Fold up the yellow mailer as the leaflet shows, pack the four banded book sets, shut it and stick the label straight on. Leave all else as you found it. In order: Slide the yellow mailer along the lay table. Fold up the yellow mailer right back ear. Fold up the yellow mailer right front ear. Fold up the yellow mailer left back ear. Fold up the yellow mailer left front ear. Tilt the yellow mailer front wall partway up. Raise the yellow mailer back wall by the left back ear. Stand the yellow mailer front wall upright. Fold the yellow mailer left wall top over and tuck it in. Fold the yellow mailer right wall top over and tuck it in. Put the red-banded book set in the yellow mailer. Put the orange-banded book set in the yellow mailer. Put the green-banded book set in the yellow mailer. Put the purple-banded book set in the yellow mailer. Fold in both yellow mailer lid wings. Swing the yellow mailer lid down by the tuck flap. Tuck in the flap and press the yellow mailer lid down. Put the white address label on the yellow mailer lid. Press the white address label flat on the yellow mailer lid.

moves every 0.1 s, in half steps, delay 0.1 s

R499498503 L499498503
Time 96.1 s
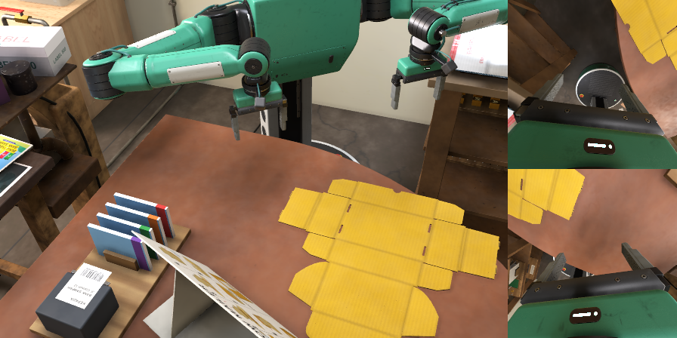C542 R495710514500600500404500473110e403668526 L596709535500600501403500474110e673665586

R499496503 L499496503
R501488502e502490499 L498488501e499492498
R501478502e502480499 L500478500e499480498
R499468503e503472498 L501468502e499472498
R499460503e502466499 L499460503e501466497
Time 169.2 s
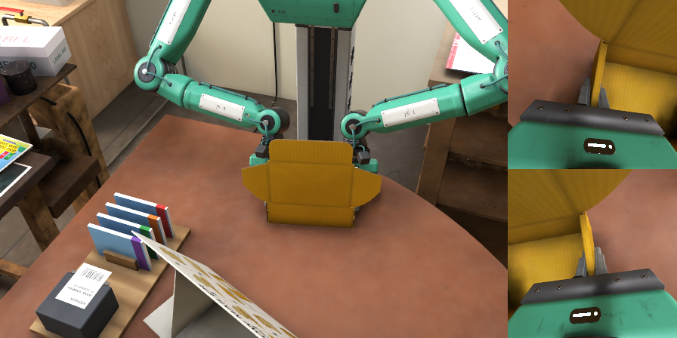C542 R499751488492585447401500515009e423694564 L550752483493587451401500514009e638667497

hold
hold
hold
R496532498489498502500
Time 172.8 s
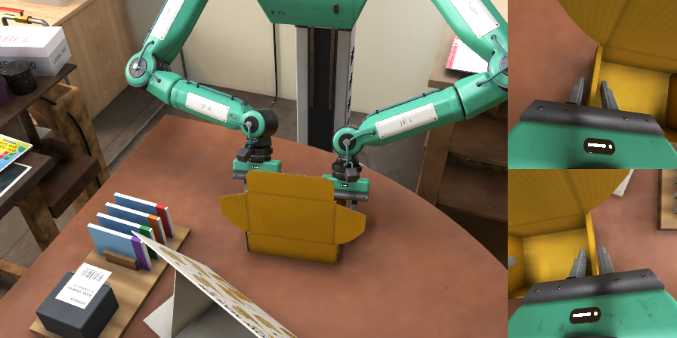C542 R489733474489584447402500520025e419685557 L540741459488584447403500523032e632658490

R483396524518456509500e448428480 L512446531
R442424508523444513500 L521446527503508498500e529462500
R405458500526440513500 L526446521508518494500
R383478496525440512500 L533448513513536491500
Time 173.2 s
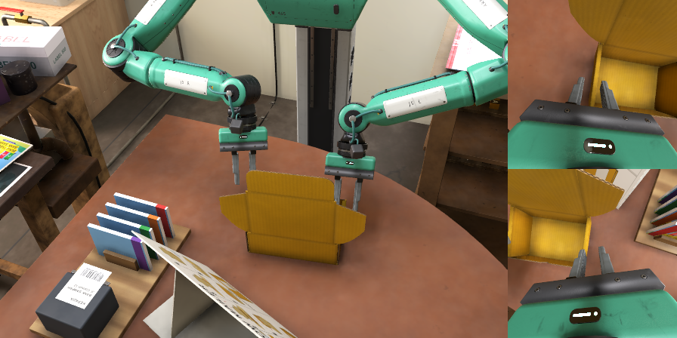C542 R481718477498590457401492487025e409673555 L543731464486585449404501527032e637653490

R380486495525442512500 L542452508518550488500
R380490495525442512500 L547456501523556487500
R382492494523440513500 L549458498523558487500e546424517
R380492495523440513500 L548458496523558487500e539434517
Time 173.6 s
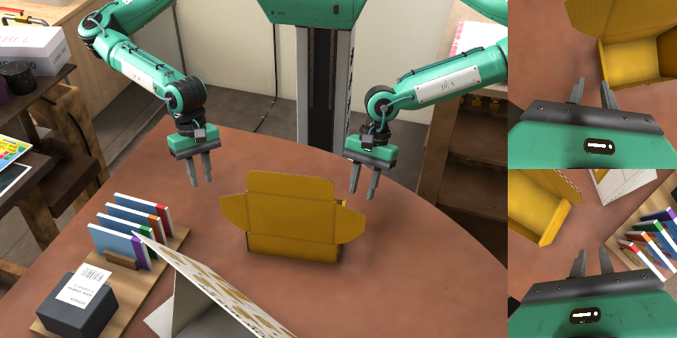C542 R455715475505597475417490445025e396659562 L552721465479592468420503560032e649639493

R380492495523442513500 L548456496523558487500e527446515
R380494495523442513500 L549456498523558487500
R388498497523444513500 L547458497521556488500
R420514500516462509500 L538466498518548490500
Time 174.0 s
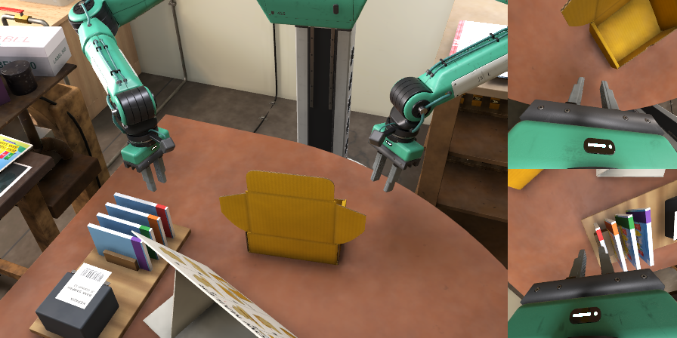C542 R430714474503600495449497414025e392650563 L563711464479597492452497588032e657627497

R454528500506482505500 L527476501512534492500
R481522501 L515488504507518495500
R496506501 L505494504
L501498502
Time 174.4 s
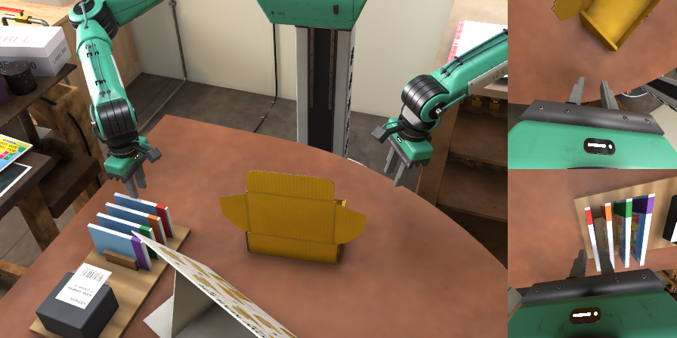C542 R421718474500600500461500408025e393650562 L567707464483598504472491595032e658624498

hold
hold
hold
L502498503
L502498503499500498500
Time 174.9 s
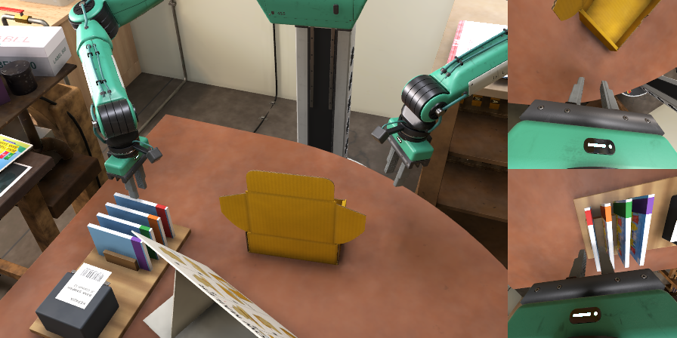C542 R421718474500600500461500408025e393650562 L567707464483598504471491595032e658624498

hold
L499500503
hold
hold
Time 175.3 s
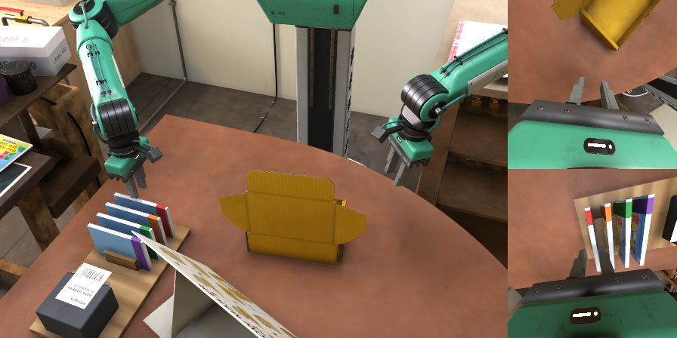C542 R421718474500600500461500408025e393650562 L568707464483599504471492595032e658624498

R499514498499498498500
R497530495
R496538498
R497538499
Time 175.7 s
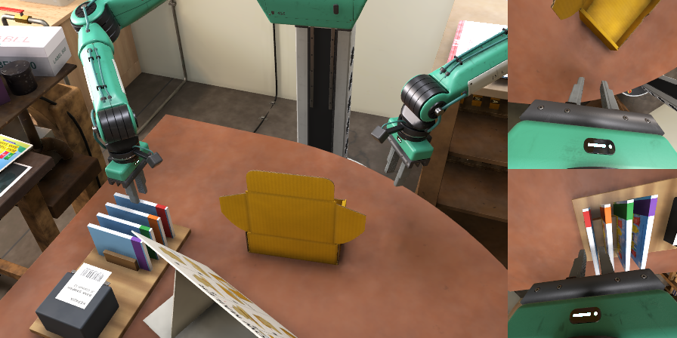C542 R420723473500600500461500408025e393651562 L568707464483599503471492595032e658624498

R498540501e510512490
R499538503
R501522502
R501506502500500500475
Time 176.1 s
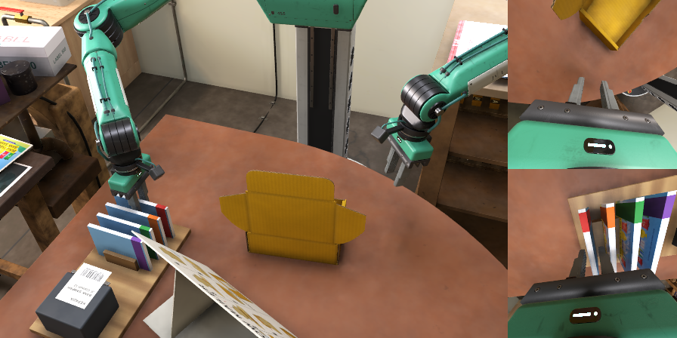C542 R420731473500600500461500408025e395655561 L568707464483599504471492595032e658624498

hold
hold
hold
hold
hold
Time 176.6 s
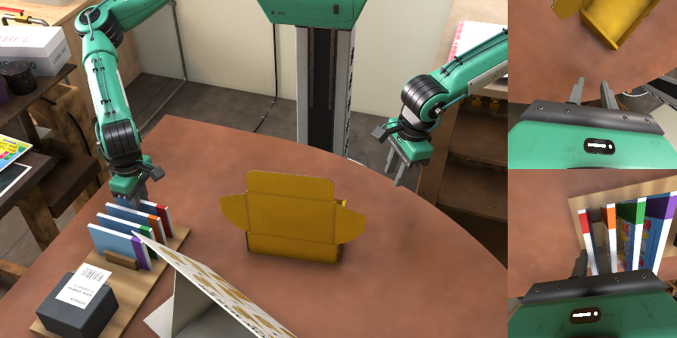C542 R420731472500600500461500408010e395655561 L568707464483599503471492595032e658624498

R499492503
R499468503
R501434502
R501400502
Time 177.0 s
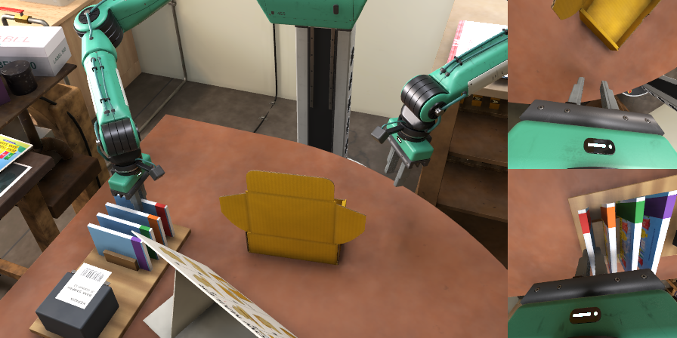C542 R420729473500600500461500408010e395654561 L568707464483599504471492595032e658624498

R501384502
R499398503
R501426502e495468493
R501462502
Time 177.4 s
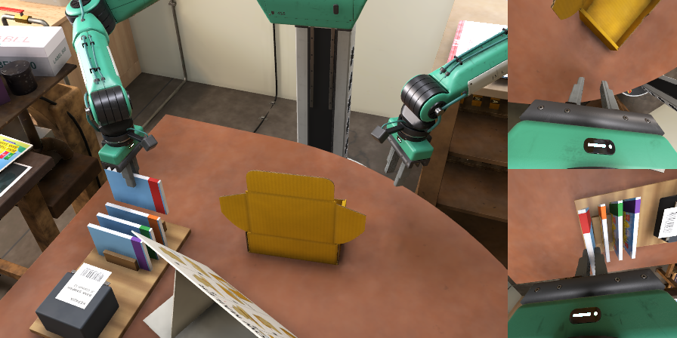C542 R420707473500600500461500408010e391646562 L568707464483599503471492595032e658624498

hold
hold
R499498503
R505498504
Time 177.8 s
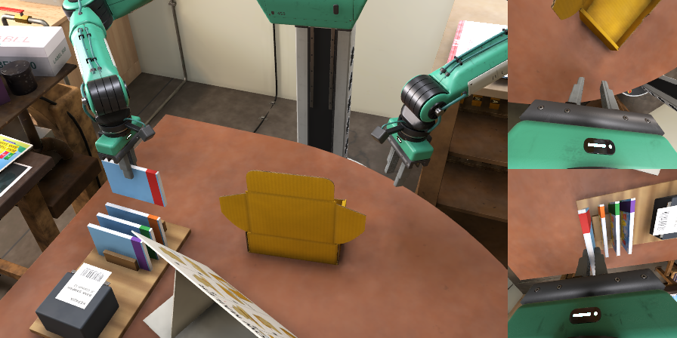C542 R420703472500600500461500408010e391643562 L568707464483599504471492595032e658624498

R531498513
R563500525
R593502536497498502500
R614504543491496504500
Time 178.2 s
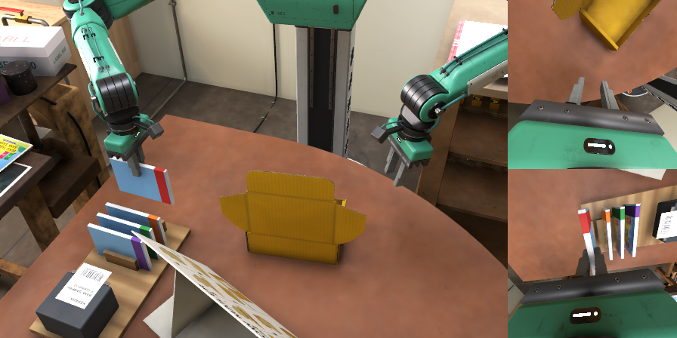C542 R427703475500600500461500408010e391644562 L568707464483599504471492595032e658624498

R625506537479496505500e510514490
R627506529470494509500
R628508514465492509500
R630510498465492509500
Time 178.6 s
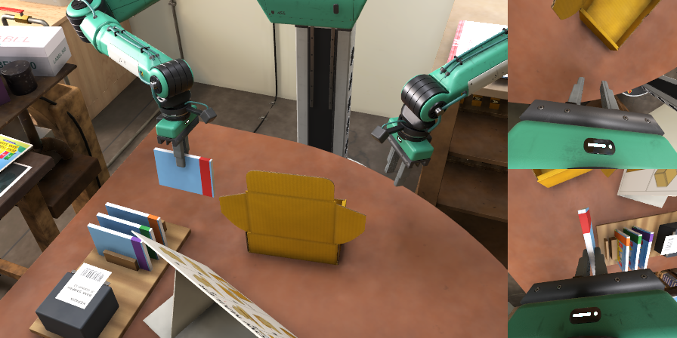C542 R452705482495599485465484408010e393647560 L568707464483599503471492595032e658624498

R630512484465492509500 L501498502
R628512478464492511500
R627512476464492511500e582534429
R627512476464492511500e592532429
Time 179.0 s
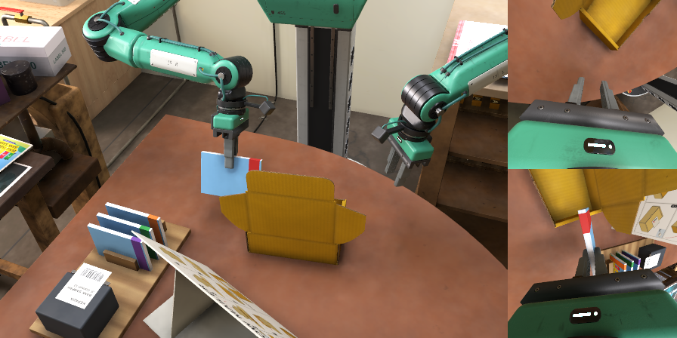C542 R480707479489591459472458414010e405655548 L568707464483599504471492595032e658624498

R624516475465492512500e601536435
R617528473465492512500e605542447
R591558469464492511500e591548469
R558588467468494510500e569556491
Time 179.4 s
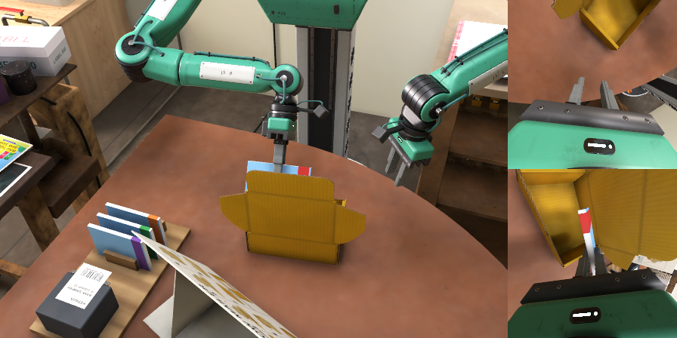C542 R510713472485573434483432429010e431665533 L568707464483599504471492595032e658624498

R521602471482496505500e545550505
R497600475494498502500e525540512
R488580482e515530511
R489558488502500499515e510522508
